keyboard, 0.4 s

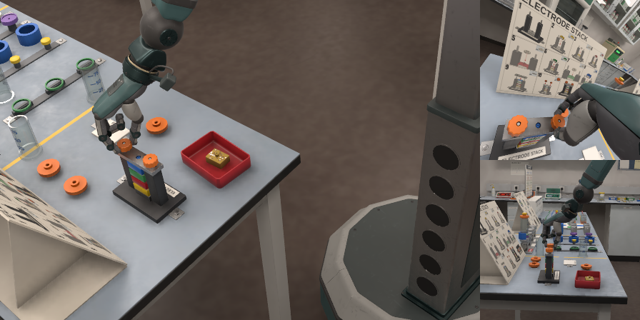R -303 842 942, 3 99 -17, -98 0 -19, 7, tips 3 31 122, 18 61 124, 6 44 64. Base. Camera 1826, -7 69 72, 99 10 0

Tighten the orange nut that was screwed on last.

> f1 w2 k17 e18 x7 thumb 3 0 -1 middle 0 1 -1
